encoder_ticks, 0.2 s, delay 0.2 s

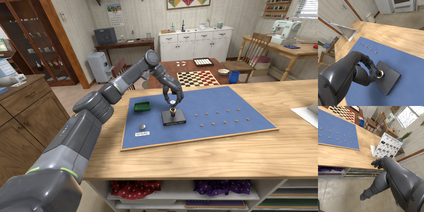R joints 9 130 28 120 111 -62 47, 428 -264 300, 0 0 -100, 100 0 0, 96, tips 15 -12 123, 21 106 124, 4 106 125, -13 107 122, -28 104 102. L joints 94 41 -64 55 107 -89 -63, 623 287 127, 0 0 -100, -21 98 0, 21, tips 15 -28 124, 24 -64 126, 6 -65 125, -10 -40 66, -22 -39 60. Torso joints 190. Base. Head 31 29. Camera 161 53 491, 66 46 -60, 52 -85 -8
2149,3522,2370,3410,3315,1340,2578,96,15,-12,123,21,106,124,4,106,125,-13,107,122,-28,104,102,3116,2514,1317,2674,3265,1033,1336,21,15,-28,124,24,-64,126,6,-65,125,-10,-40,66,-22,-39,60,190,0,0,2048,2406,2374

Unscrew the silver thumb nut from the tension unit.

2148,3522,2369,3411,3314,1342,2579,96,15,-12,123,21,106,124,4,106,125,-13,107,122,-28,104,102,3099,2576,1304,2798,3224,1144,1538,2,17,-50,117,22,-54,121,6,-55,121,-10,-40,62,-20,-39,55,191,0,0,2048,2406,2374
